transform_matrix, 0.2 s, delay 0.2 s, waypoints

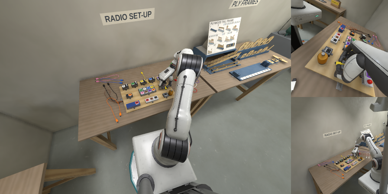R 552 -194 15, -25 -3 -97, -10 99 0, 3, tips 25 49 155, 26 82 156, 9 64 89, -14 61 80, -32 59 73. Base. Camera 12 137 714, 57 -14 -81, -25 -97 0
matrix: -0.962 -0.103 -0.251 0.552 -0.099 0.995 -0.028 -0.194 0.253 -0.002 -0.967 0.015; gripper: 0.003; thumb: 0.025 0.049 0.155; index: 0.026 0.082 0.156; middle: 0.009 0.064 0.089; ring: -0.014 0.061 0.080; little: -0.032 0.059 0.073
base: 0.000 0.000 0.000

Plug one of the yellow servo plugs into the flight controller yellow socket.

matrix: -0.941 -0.103 -0.323 0.552 -0.094 0.995 -0.041 -0.195 0.325 -0.009 -0.946 0.009; gripper: 0.006; thumb: 0.025 0.047 0.154; index: 0.025 0.084 0.157; middle: 0.009 0.064 0.090
